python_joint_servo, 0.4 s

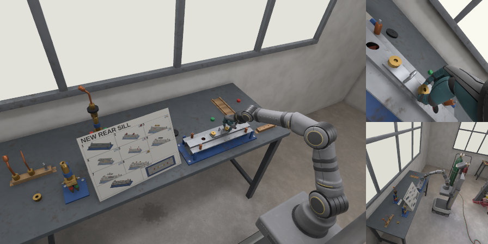R joints 10 31 20 86 -26 29 23, 619 47 94, 0 0 -100, 100 -2 0, 11, tips 10 23 105, 15 56 106, 6 38 59. Torso joints 456. Base. Camera -41 746 960, 63 -39 -67, -48 -88 7
arm.servo_j([0.179, 0.542, 0.343, 1.502, -0.459, 0.506, 0.409])
arm.gripper.move(0.011)
arm.move_thumb(0.010, 0.023, 0.105)
arm.move_index(0.015, 0.056, 0.106)
arm.move_middle(0.006, 0.038, 0.059)
torso.move(0.456)
base.move(0.000, 0.000, 0.000)

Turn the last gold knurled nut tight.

arm.servo_j([0.177, 0.542, 0.342, 1.502, -0.460, 0.507, 0.411])
arm.gripper.move(0.016)
arm.move_thumb(0.013, 0.020, 0.105)
arm.move_index(0.013, 0.060, 0.106)
arm.move_middle(0.006, 0.038, 0.058)
